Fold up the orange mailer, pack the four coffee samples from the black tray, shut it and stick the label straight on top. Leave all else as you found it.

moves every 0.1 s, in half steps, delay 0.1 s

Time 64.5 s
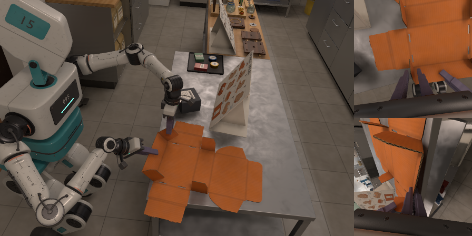C542 R487747469570560539431570516003e404724379 L501733492497600500477500403026e459670552

R504500499504500517500 L540464487485456494500
R504498499505500519500 L546484486481450493500
R506498499505502523500 L548494487481450493500
R506496499507502525500 L549496485481450493500
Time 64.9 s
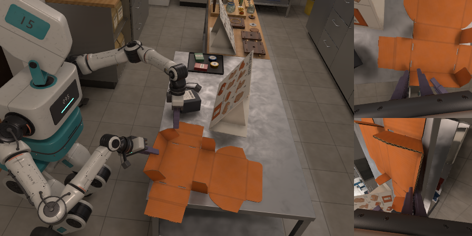C542 R488747469563566541424562518003e407722379 L510724490502599489507489401026e458668552

R506496497506500527500 L551494485481448491500
R508498497506500527500 L550494487483448492500
R508498497506502527500 L550494487483448492500
R508498497506502527500 L550494487481450491500
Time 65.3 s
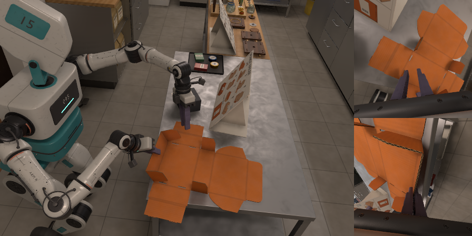C542 R490746468549575544413545520003e412717382 L521723487514597479544475414026e458669553

R509498495506500527500 L550494489481450493500
R509500495506500527500 L550494489481448493500
R509500495506502527500 L550494489481448491500
R509500495506502527500 L552494491481450491500
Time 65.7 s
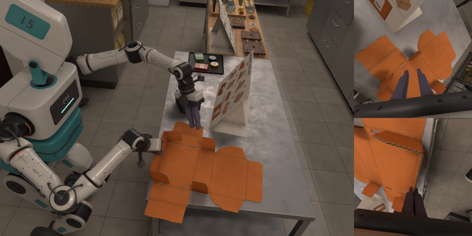C542 R491745467533581548406526522003e417714386 L532721484529592473571461442026e458669553

R509500495505500523500 L564502487477456489500
R508502497505502519500 L581514483474464482500
R506504497504502517500 L585526482477480479500
R505504497504500515500 L581530481479498479500
